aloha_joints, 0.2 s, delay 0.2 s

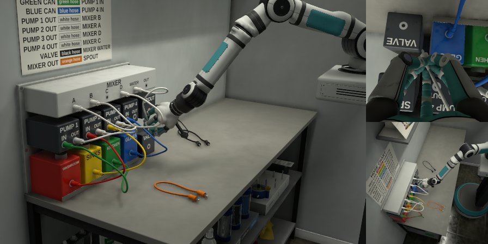R joints -37 65 79 78 -30 -90, 737 361 142, 77 -3 -64, 50 65 57, 9, tips 0 -10 143, 11 -5 146, 9 10 145, -9 11 146, -11 -4 146. Torso joints 878. Base. Camera -110 1666 641, 45 -84 -29, -88 -48 3
[-0.651, 1.135, 1.379, 1.360, -0.527, -1.574, 0.06, 0.000, -0.010, 0.143, 0.011, -0.005, 0.146, 0.009, 0.010, 0.145, -0.009, 0.011, 0.146, -0.011, -0.004, 0.146, 0.878, 0.000, 0.000, 0.000]

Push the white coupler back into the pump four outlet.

[-0.687, 1.105, 1.511, 1.031, -0.676, -1.563, 0.11, 0.000, 0.009, 0.130, -0.022, 0.007, 0.117, -0.012, -0.016, 0.118, 0.012, -0.016, 0.118, 0.022, 0.008, 0.117, 0.878, 0.000, 0.000, 0.000]
